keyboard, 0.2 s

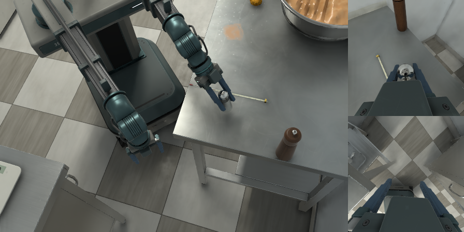R -221 1088 383, 0 100 0, -91 0 -41, 80. L 49 1027 534, 47 75 -47, -70 -1 -71, 37. Camera 1093, -11 90 43, 99 12 0

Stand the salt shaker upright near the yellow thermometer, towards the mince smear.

L> d41 w25 x10
